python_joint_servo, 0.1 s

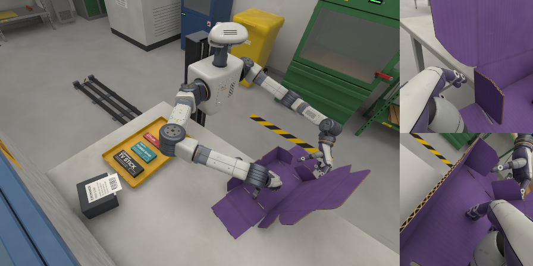R joints 105 57 -105 83 129 -62 -70, 600 -275 894, 19 0 -98, 13 99 2, 96, tips 15 -11 122, 24 104 125, 6 107 125, -10 40 66, -21 39 60. L joints 74 13 -55 61 86 -59 28, 687 -63 921, -26 -65 -71, -93 38 0, 96, tips 15 12 123, 24 -106 124, 6 -107 125, -10 -40 66, -22 -39 60. Torso joints 541. Base. Camera 645 -782 1663, -44 50 -74, 69 72 8
right.servo_j([1.836, 0.986, -1.838, 1.441, 2.253, -1.076, -1.214])
right.gripper.move(0.096)
right.move_thumb(0.015, -0.011, 0.122)
right.move_index(0.024, 0.104, 0.125)
right.move_middle(0.006, 0.107, 0.125)
right.move_ring(-0.010, 0.040, 0.066)
right.move_little(-0.021, 0.039, 0.060)
left.servo_j([1.288, 0.230, -0.952, 1.062, 1.496, -1.027, 0.487])
left.gripper.move(0.096)
left.move_thumb(0.015, 0.012, 0.123)
left.move_index(0.024, -0.106, 0.124)
left.move_middle(0.006, -0.107, 0.125)
left.move_ring(-0.010, -0.040, 0.066)
left.move_little(-0.022, -0.039, 0.060)
torso.move(0.541)
base.move(0.000, 0.000, 0.000)

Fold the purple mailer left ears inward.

right.servo_j([1.819, 0.977, -1.853, 1.434, 2.237, -1.069, -1.220])
right.gripper.move(0.087)
right.move_thumb(0.021, -0.008, 0.122)
right.move_index(0.025, 0.091, 0.128)
left.servo_j([1.292, 0.202, -0.984, 1.069, 1.489, -0.991, 0.525])
left.move_index(0.024, -0.106, 0.125)
left.move_little(-0.021, -0.039, 0.060)
